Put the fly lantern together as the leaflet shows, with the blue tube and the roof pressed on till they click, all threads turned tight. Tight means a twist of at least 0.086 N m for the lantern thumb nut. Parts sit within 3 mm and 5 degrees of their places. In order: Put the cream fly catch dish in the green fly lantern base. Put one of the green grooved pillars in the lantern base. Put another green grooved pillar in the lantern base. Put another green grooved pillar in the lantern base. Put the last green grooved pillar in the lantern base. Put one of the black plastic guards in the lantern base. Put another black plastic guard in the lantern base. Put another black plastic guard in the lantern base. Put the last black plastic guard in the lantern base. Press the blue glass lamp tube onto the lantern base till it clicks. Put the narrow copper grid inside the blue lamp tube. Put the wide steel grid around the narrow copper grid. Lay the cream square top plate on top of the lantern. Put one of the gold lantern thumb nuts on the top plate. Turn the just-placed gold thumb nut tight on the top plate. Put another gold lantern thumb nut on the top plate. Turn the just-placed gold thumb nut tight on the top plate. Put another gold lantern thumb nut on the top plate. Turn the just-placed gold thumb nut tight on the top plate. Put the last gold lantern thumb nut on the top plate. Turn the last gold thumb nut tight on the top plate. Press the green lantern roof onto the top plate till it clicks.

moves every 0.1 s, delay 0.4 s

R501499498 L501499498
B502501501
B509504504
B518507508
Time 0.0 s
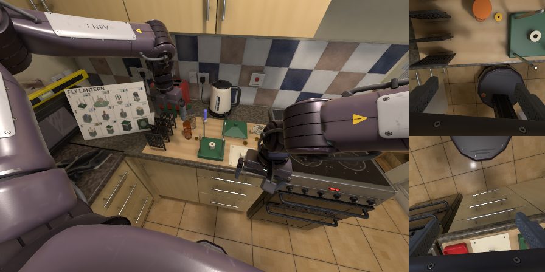C547 R545605302500600500406500533110e580487251 L467592369500600500594500467110e423506309 E519547

B526511511
B533514514
R499501503 B539517517
B542519519
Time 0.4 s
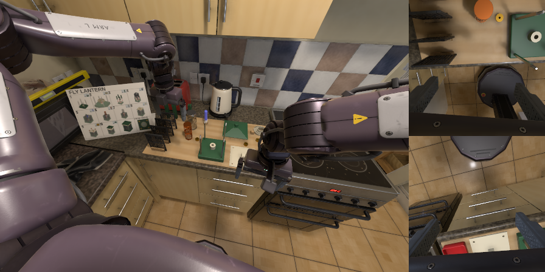C547 R545605302500600500406500533110e580487251 L467591370500600500594500467110e423507310 E519547

B544519519
B544519519
B542518519
B539517518
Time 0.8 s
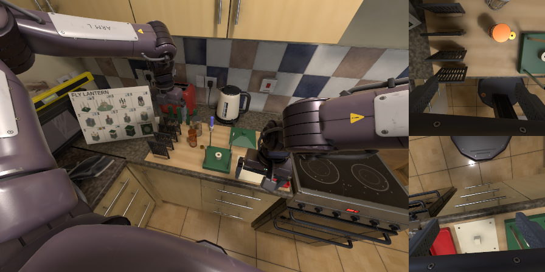C547 R545606302500600500406500533110e580487248 L468592370500600500594500467110e424507308 E519547

B534515515
B528512512
B520509509
B512505506
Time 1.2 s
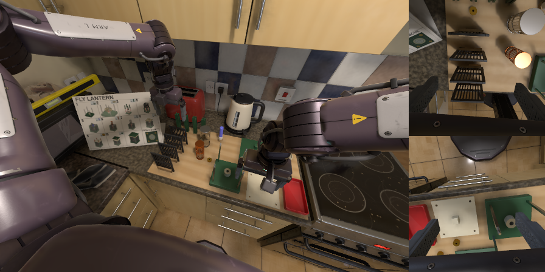C547 R545605302500600500406500533110e580487247 L467592369500600500594500467110e423506307 E519547

hold
hold
hold
hold
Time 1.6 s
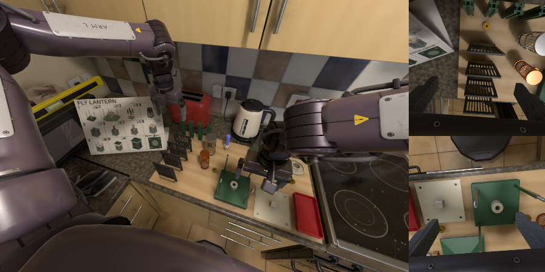C547 R545605301500600499406500533110e580486248 L468592368500600499594500467110e423506307 E519547

hold
hold
hold
R500499497
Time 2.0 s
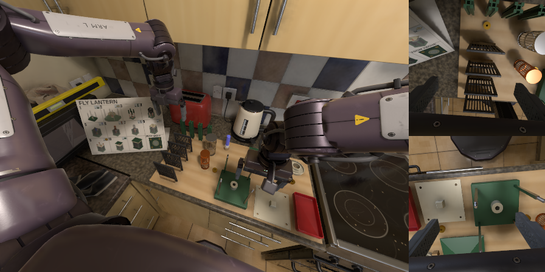C547 R545605302500600500406500533110e580487251 L468591369500600500594500467110e422506310 E519547

hold
hold
E496502
E477513
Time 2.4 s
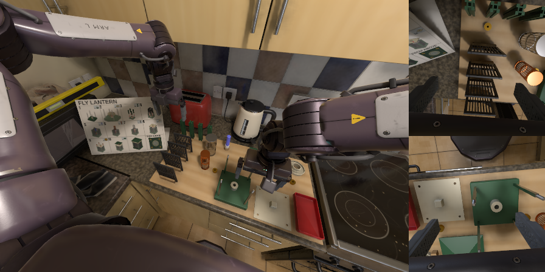C547 R545605302500600500406500533110e580487250 L467592369500600499594500467110e423506309 E519547

E450527
E430538
E431538
E453526
